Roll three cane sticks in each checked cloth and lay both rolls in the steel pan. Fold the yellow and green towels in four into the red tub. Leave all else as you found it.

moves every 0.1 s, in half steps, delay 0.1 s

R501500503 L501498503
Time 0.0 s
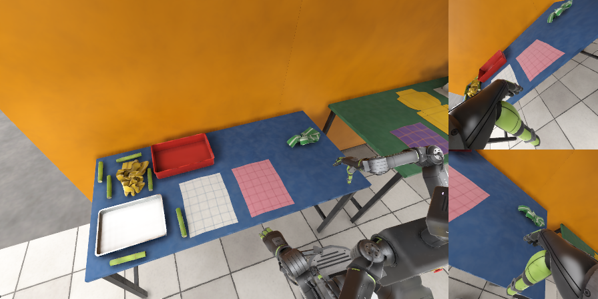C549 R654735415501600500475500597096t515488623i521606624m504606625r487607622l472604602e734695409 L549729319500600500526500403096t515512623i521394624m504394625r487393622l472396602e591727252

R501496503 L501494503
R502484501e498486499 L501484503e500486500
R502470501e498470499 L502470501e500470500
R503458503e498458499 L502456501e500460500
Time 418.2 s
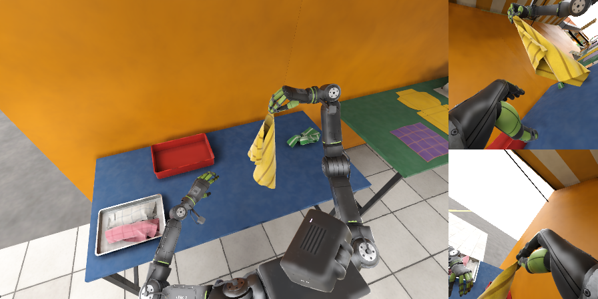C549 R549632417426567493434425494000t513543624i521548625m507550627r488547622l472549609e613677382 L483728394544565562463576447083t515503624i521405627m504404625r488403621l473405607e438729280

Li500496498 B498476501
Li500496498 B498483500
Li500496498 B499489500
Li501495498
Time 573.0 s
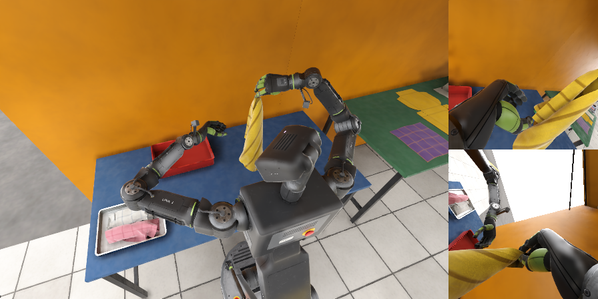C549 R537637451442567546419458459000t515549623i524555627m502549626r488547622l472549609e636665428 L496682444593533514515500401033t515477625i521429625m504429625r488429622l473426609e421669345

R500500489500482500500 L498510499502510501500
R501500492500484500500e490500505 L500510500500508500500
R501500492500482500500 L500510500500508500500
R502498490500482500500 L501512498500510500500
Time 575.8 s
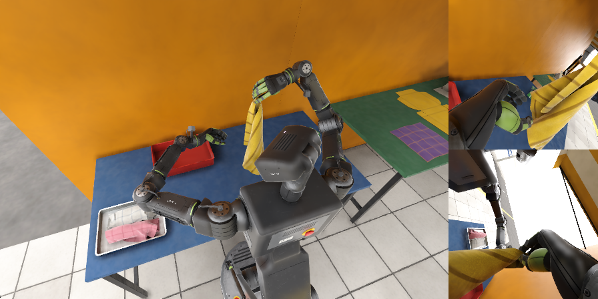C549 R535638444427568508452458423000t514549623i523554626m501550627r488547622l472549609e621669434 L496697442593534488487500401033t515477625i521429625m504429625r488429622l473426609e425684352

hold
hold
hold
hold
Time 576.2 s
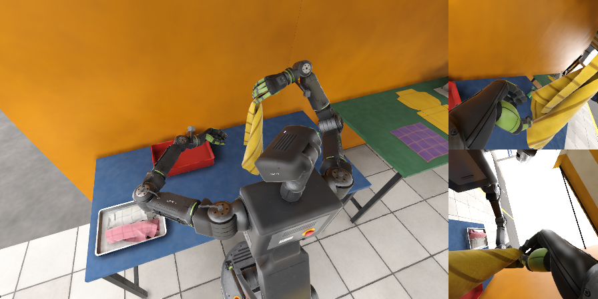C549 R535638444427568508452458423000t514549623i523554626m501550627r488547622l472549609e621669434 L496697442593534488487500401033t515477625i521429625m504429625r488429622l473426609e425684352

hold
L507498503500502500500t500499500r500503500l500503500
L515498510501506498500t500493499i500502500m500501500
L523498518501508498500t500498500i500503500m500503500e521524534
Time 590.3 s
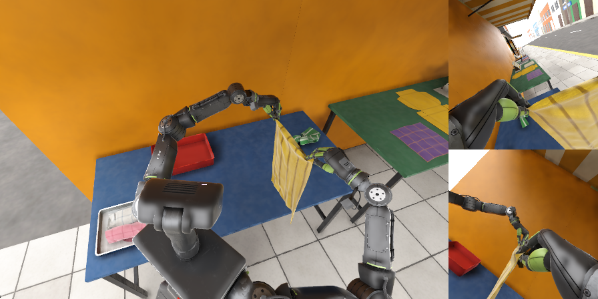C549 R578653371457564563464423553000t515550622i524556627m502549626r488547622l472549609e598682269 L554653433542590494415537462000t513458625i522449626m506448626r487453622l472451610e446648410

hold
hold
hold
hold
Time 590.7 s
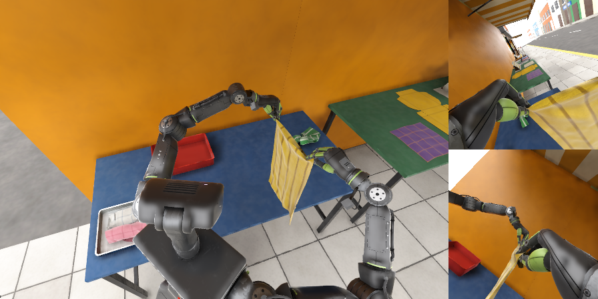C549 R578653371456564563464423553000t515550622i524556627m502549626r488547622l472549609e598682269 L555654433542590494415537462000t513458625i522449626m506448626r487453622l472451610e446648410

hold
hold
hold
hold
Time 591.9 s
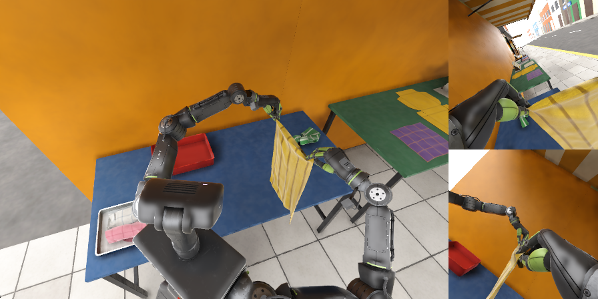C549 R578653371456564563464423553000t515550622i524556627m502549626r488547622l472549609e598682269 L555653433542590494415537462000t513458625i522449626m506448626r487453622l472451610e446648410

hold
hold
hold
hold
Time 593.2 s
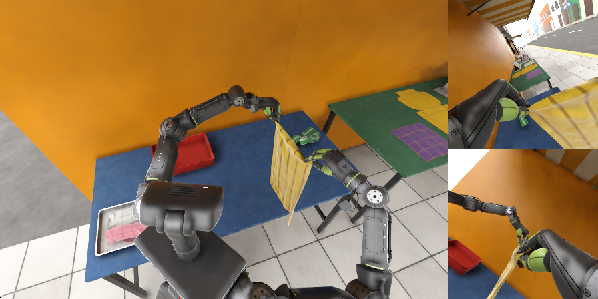C549 R578658371456564563464423553000t515550622i524556627m502549626r488547622l472549609e598685269 L554658433542590494415537462000t513458625i522449626m506448626r487453622l472451610e445651410

R498546499e499546502 L499546497e504548501
R496540499e499542504 L498540499e504544500
R498526499e500534506 L498526499e507534498
Le508516497
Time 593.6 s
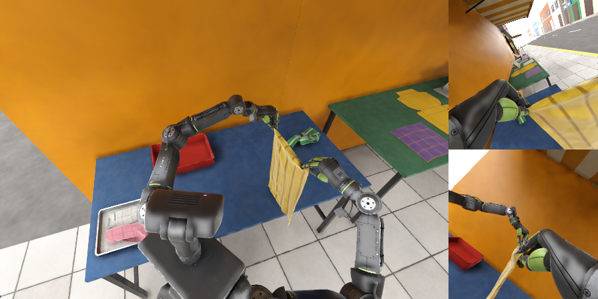C549 R578668371456564563464423553000t515550622i524556627m502549626r488547622l472549609e597695269 L555668433542590494415537462000t513458625i522449626m506448626r487453622l472451610e445661410

L497498497
hold
R497500497
hold
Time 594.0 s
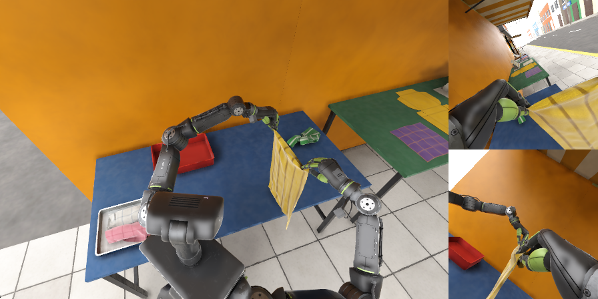C549 R578668371456564563464423553000t515550622i524556627m502549626r488547622l472549609e598697270 L555668433542590494415537462000t513458625i522449626m506448626r487453622l472451610e446663409

hold
R498500499 L500498500
R502506501500502500500 L502500501
R506510502 L506500502501502503500
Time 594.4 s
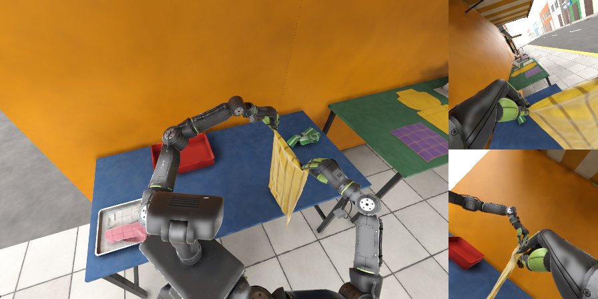C549 R578669371457564563464423553000t515550622i524556627m502549626r488547622l472549609e598698269 L555668433542590494415537462000t513458625i522449626m506448626r487453622l472451610e446663409

R508514501500504500500 L510500502500502504500
R508516501 L513502501500500504500
R510516502500504500500 L512502502501500503500
R507516503 L511500504503502503500
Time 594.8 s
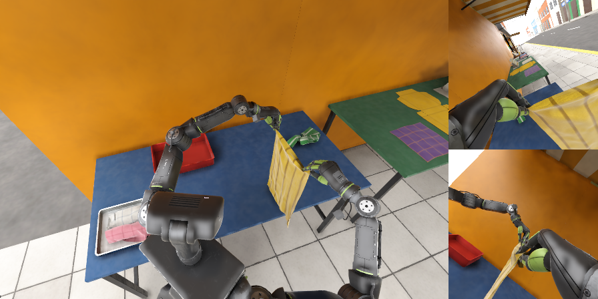C549 R581672372458564564465423554000t515550622i524556627m502549626r488547622l472549609e597699269 L557669434539592494414535463000t513458625i522449626m506448626r487453622l472451610e450662409

R507516503501504498500 L512500502500502504500
R507516503 L512500502500502504500
R508516501500504500500 L510502502
R507514503 L510502502501500503500
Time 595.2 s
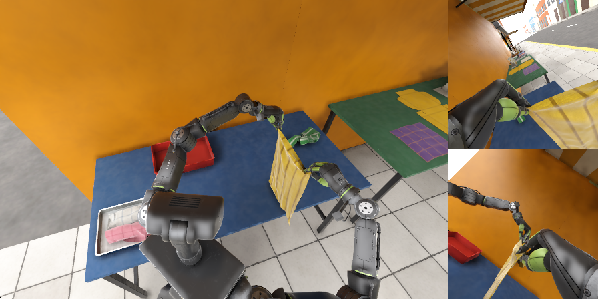C549 R583677373460564565467423555000t515550622i524556627m502549626r488547622l472549609e597702268 L561670435536593494412532464000t513457625i522449626m506448626r487453622l472451610e456662407

R506512502 L507500503501500503500
R504508501498502499500 L504498501
R502506501 L502498501
R500502500500502500500 L499498502502500501500
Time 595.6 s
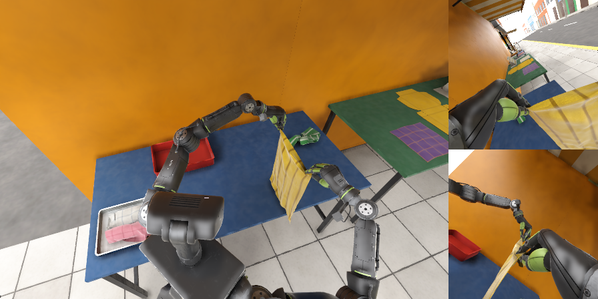C549 R585679374461565565467424556000t515550622i524556627m502549626r488547622l472549609e597703268 L563670435535593494412531465000t513457625i522449626m506448626r487453622l472451610e458662406

hold
L496498499500500500500
hold
hold
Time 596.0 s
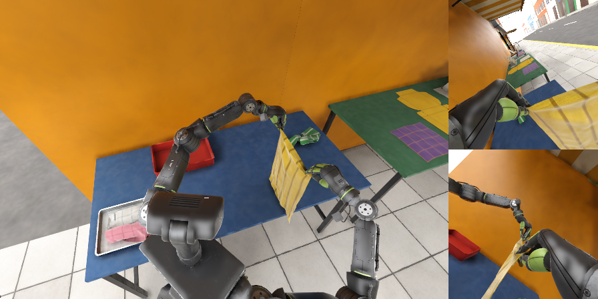C549 R585679374461564566467423555000t515550622i524556627m502549626r488547622l472549609e597703268 L563670436535594495412531465000t513457625i522449626m506448626r487453622l472451610e459661406

hold
hold
hold
hold
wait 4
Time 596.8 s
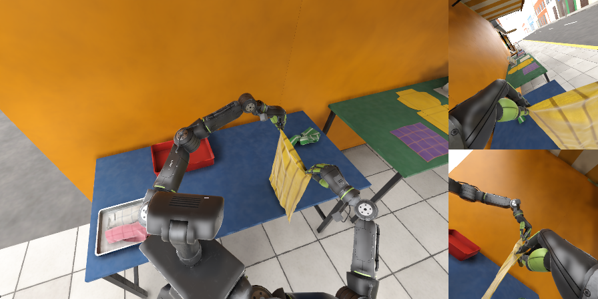C549 R585679374461564566467423555000t515550622i524556627m502549626r488547622l472549609e597703268 L563670436535594494412531465000t513457625i522449626m506448626r487453622l472451610e459662406

R494504500e501498498 L489502500
R490512503 L483508500
R486520503 L475516497
R480528501501502498500 L471520493
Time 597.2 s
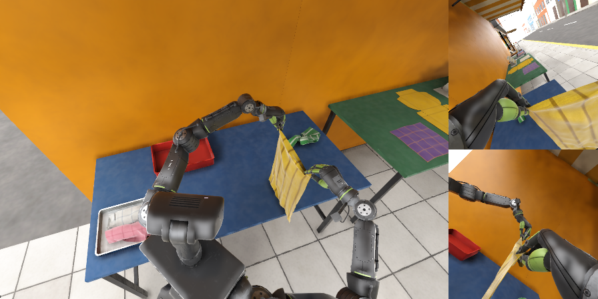C549 R584681374461564566468423555000t515550622i524556627m502549626r488547622l472549609e597703267 L562671436535594495412531465000t513457625i522449626m506448626r487453622l472451610e457662407

R476526495 L469520490
R471522491 L470518488
R470520488 L470518488499502502500
R470520488 L469520490
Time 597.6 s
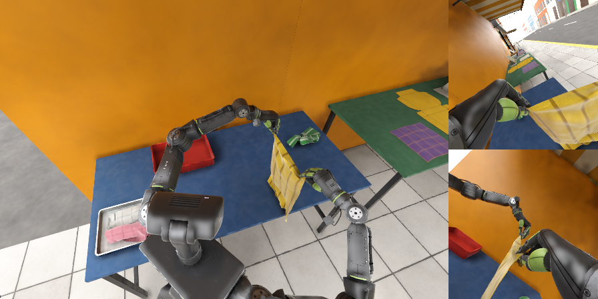C549 R580687374462564566467423555000t515550622i524556627m502549626r488547622l472549609e596707264 L556676434535594495412531465000t513457625i522449626m506448626r487453622l472451610e449665410

R470518488 L469522490
R469520490 L471522491
R471522491 L471520491e466508504
R472522489 L472522489e471506504
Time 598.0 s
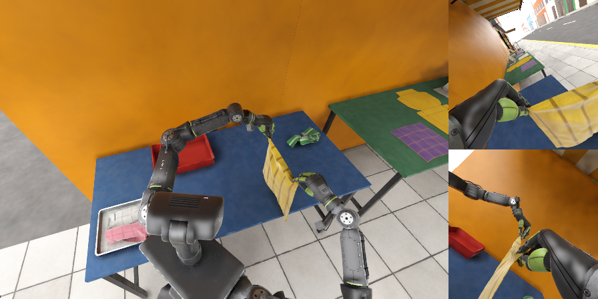C549 R574692372462564566467423555000t515550622i524556627m502549626r488547622l472549609e595709260 L550681432534594494411530465000t513457625i522449626m506448626r487453622l472451610e442668411

R472522489 L472522489e471510504
R474524490 L474524490
R474524490 L473522492498500499500
R474524490 L473524492
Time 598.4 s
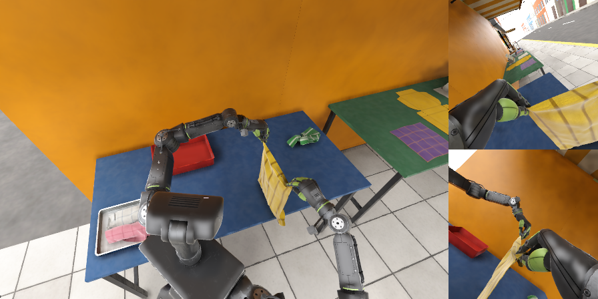C549 R567698370462564566467423555000t515550622i524556627m502549626r488547622l472549609e594712256 L544687430534594494411530465000t513457625i522449626m506448626r487453622l472451610e433671412

R474524490e496504488 L474524490
R474526490e496504488 L474524490
R474524490e495508490 L474522490
R474526490e495510492 L476522491
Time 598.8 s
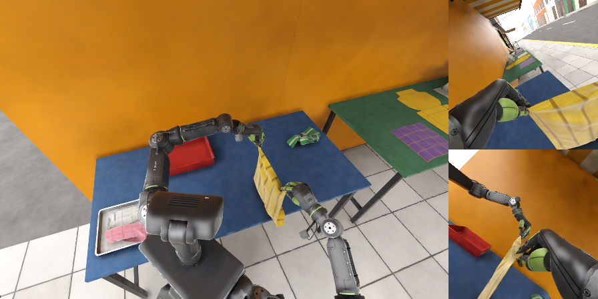C549 R562703368462564566467423555000t515550622i524556627m502549626r488547622l472549609e593713253 L539692429534594494411530465000t513457625i522449626m506448626r487453622l472451610e428673412

R476524491e495508492 L476522491
R476524491 L473524492
R474524490 L473524492
R474526490 L474524490
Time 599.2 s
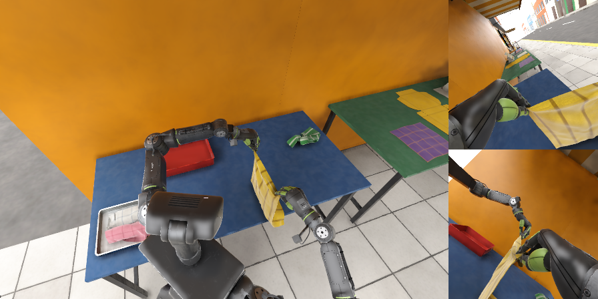C549 R557709366462564566467423555000t515550622i524556627m502549626r488547622l472549609e592715250 L534698427534594494411530465000t513457625i522449626m506448626r487453622l472451610e422675412

R476526491 L474522490
R474524490 L476524491
R474524490 L476524491499502502500
R474524490 L476522491
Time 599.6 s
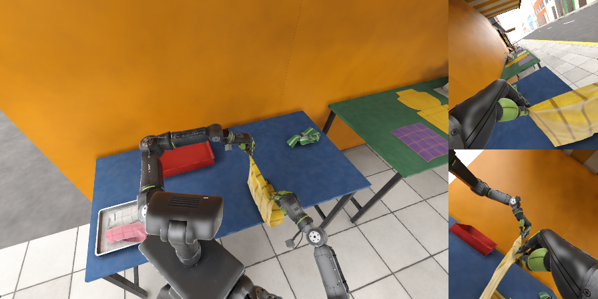C549 R552714365462564566467423555000t515550622i524556627m502549626r488547622l472549609e590717248 L528703425534594494411530465000t513457625i522449626m506448626r487453622l472451610e416678411

R476524491 L474522490499500502500
R474524490 L474522490
R474524490 L476522491499500502500
R474524490 L476524491
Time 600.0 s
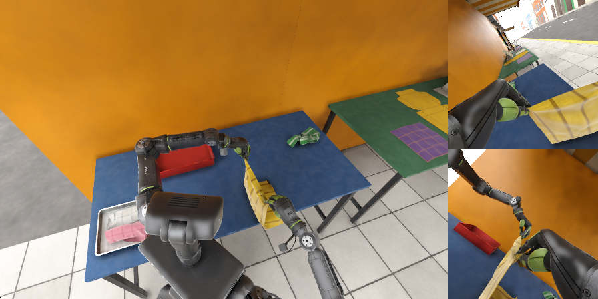C549 R545721363462564566467423555000t515550622i524556627m502549626r488547622l472549609e588720246 L522710423533594494411529465000t513457625i522449626m506448626r487453622l472451610e410681409

R474524490 L476524491499502502500
R474524490 L474522490499502504500
R474526490e498504495 L476522491
R476526491 L476524491499500502500
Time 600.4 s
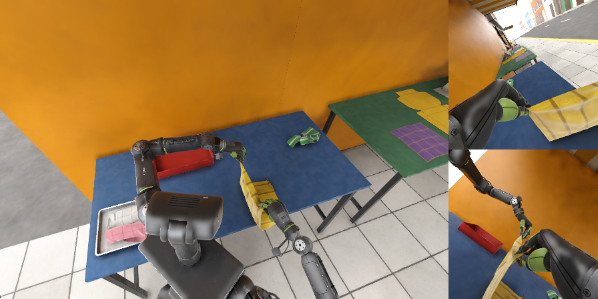C549 R540727361461564566467423555000t515550622i524556627m502549626r488547622l472549609e587722245 L517715421531595493410527465000t513457625i522449626m506448627r487453622l472451610e405683408

R476524489 L476524491499500502500
R475524488 L476522491
R474524490 L476522491499500502500
R476524491 L476522491
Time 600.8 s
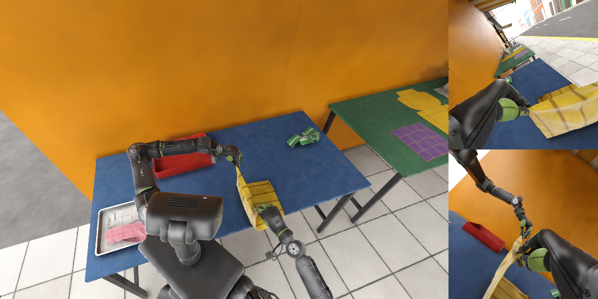C549 R534732359461564566467423555000t515550622i524556627m502549626r488547622l472549609e586724244 L512721420530595492410526465000t513457625i522449626m506448627r487453622l472451610e400685406

R478522489 L478520491499500502500
R482518491 L481516493
R486512492 L487512495
R489508496 L491508496
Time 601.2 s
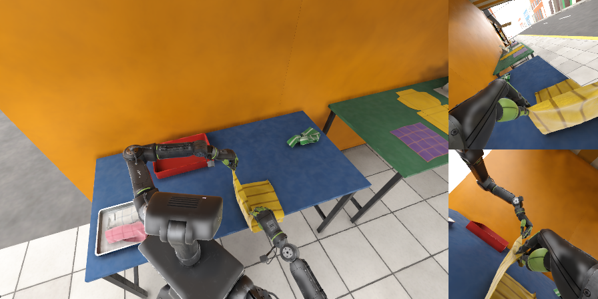C549 R530737357461564566467423555000t515550622i524556627m502549626r488547622l472549609e584726243 L507725419529595492410524465000t513457625i522449626m506448627r487453622l472451610e397686404

L495502496499502502500
R499500497
L499496497500500500500
hold
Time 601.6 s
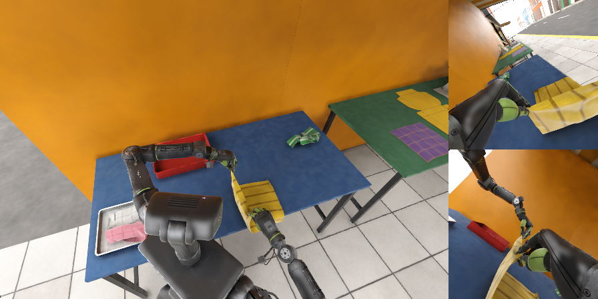C549 R529738357461564566467423555000t515550622i524556627m502549626r488547622l472549609e584726244 L507726418528596491409523466000t513457625i522449626m506448627r487453622l472451610e396686404

L499498497
Le501494503
hold
L501496498
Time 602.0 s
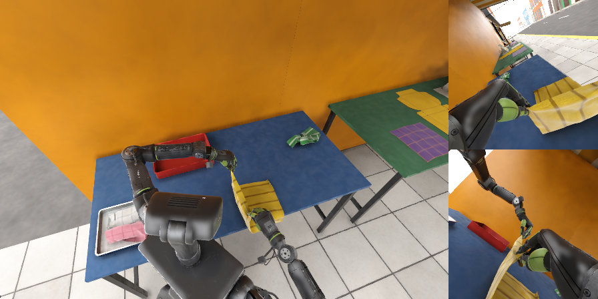C549 R529738357461564566467423555000t515550622i524556627m502549626r488547622l472549609e584726244 L506727418528596491409524465000t513457625i522449626m506448627r487453622l472451610e396686404

hold
hold
R501498496
R503498497 L501498496
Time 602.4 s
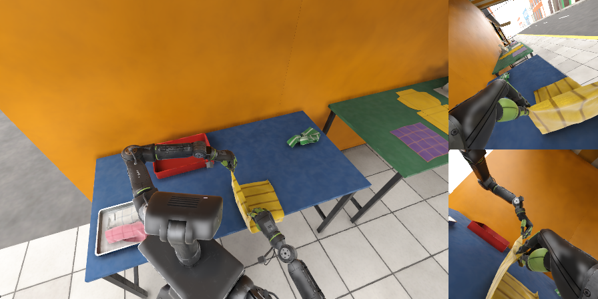C549 R529738357461564566467423555000t515550622i524556627m502549626r488547622l472549609e584726244 L507726418528596491409524465000t513457625i522449626m506448627r487453622l472451610e396685404

hold
hold
hold
hold
R505498498 L507496498
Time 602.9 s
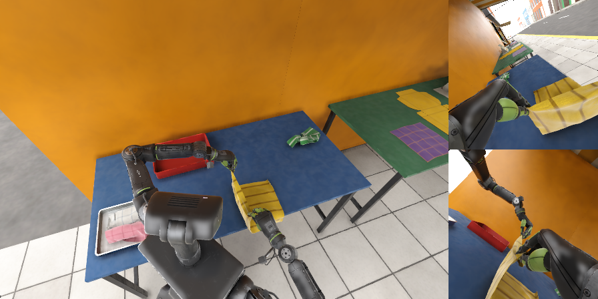C549 R529738357461564566467423555000t515550622i524556627m502549626r488547622l472549609e584727243 L507727418528596491409524465000t513457625i522449626m506448627r487453622l472451610e396685404

R513498499 L516498502499500502500
R522500500 L528500505500500504500
R527500502 L536502507500500506500
R529502503 L538502506498502506500
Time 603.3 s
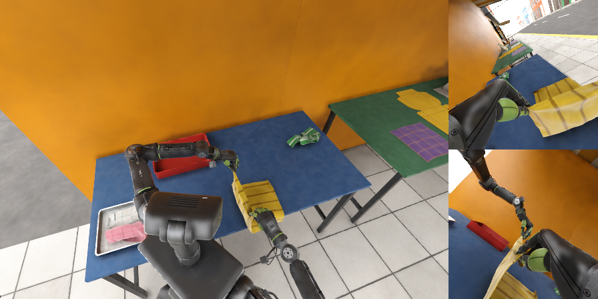C549 R532738357461564566467423555000t515550622i524556627m502549626r488547622l472549609e582728242 L510727419527596491409522465000t513457625i522449626m506448627r487453622l472451610e400685406

R529502503 L536504506499502504500
R530502501 L536504506500500504500
R528502500 L536506507500500506500
R527506502 L536508507500500506500e542490512
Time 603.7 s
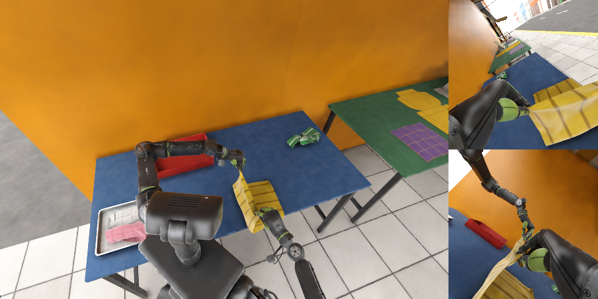C549 R538739359461564566467423555000t515550622i524556627m502549626r488547622l472549609e580731241 L519728421523597490408518466000t513457625i522449626m506448627r487453622l472451610e410685410

R528508505 L535510505500500504500e545490511
R527510502 L535512505500500504500e543500510
R525510501 L532514506500502506500
R525512503 L532516506500502506500
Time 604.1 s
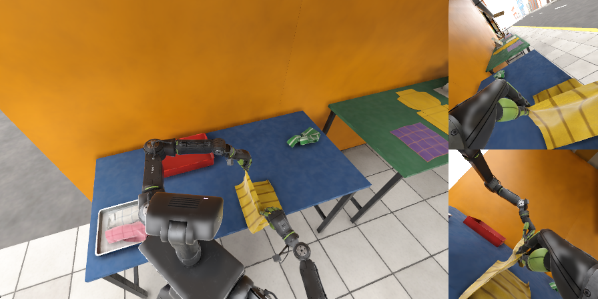C549 R545741359461564566467423555000t515550622i524556627m502549626r488547622l472549609e579733242 L526731422518598489407514466000t513457625i522449626m506448627r487453622l472451610e420684412

R523514502 L532520506500500504500
R523514502 L530518505502500505500
R523516502498502499500e500502504 L528518505502500505500
R523516502e502502505 L528520505500500506500
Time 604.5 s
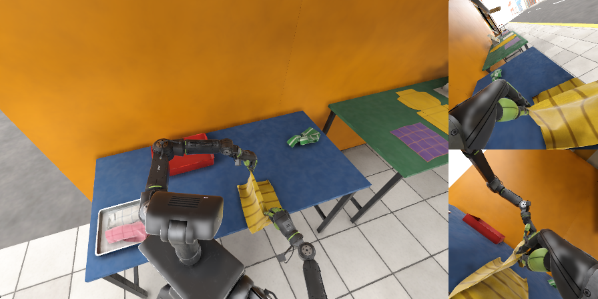C549 R551745361461564566467423555000t515550622i524556627m502549626r488547622l472549609e577735243 L534736424513599489406509467000t513457625i522449626m506448627r487453622l472451610e431686414

R523514501500500500500e498506506 L530522505500500506500
R521516502t504527484 L531522503500502504500
R521516502500502500500 L528522505500502504500
R519518501502502501500 L526524504500500504500
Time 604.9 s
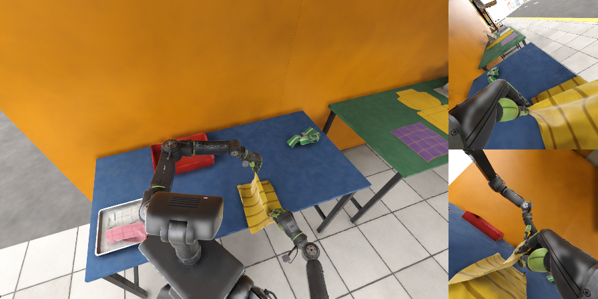C549 R555748361461564566467424555000t515550622i524556627m502549626r488547622l472549609e577737244 L540741425509599488405505468000t513457625i522449626m506448627r487453622l472451610e438687414

R519518501502502501500 L525526503502500507500
R519520501 L523526502502500507500
R519522501502502501500 L523526502500500504500
R518522503 L522528504500500504500m499514493
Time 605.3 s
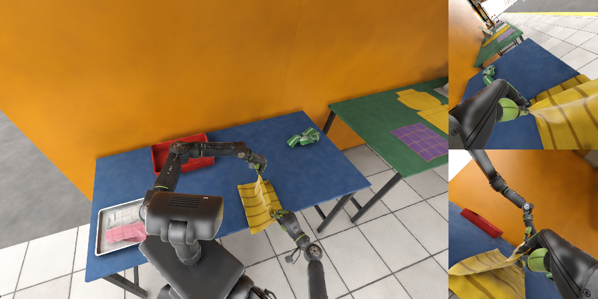C549 R560752362462564567468423555000t515550622i524556627m502549626r488547622l472549609e574739245 L546747426504599489405500468000t512456625i522449626m506448627r487453622l472451610e447689413

R516520502502502501500 L522528504500500504500
R516520502502504501500 L521528502502500505500
R514520501 L521530502502502505500
R515520499502502501500 L520530504500502506500e544510487
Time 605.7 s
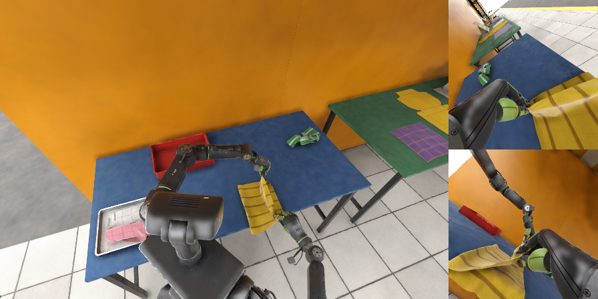C549 R564758363462562569470422554000t515550622i524556627m502549626r488547622l472549609e572742247 L551753427500599489405497468000t513456625i523449626m509447627r487453622l472451610e454693411

R517522500502502501500 L522528504500500504500
R516522502501504503500 L522526504502500505500
R518520503502504501500 L520528504
R513522501504504501500e493508512 L516532502500500504500
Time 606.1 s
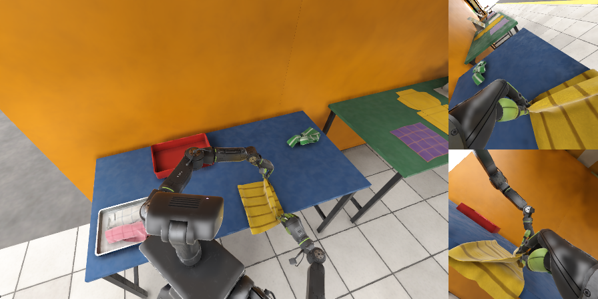C549 R569763363463561570472421554000t515550622i524556627m502549626r488547622l472549609e569746249 L556761428495599489405492469000t513456625i523449626m509447627r487453622l472451610e465697407

R508524501504504501500 L508532501500500504500
R503522499 L503528499
R496518499 L498526499
R494514498 L496518499
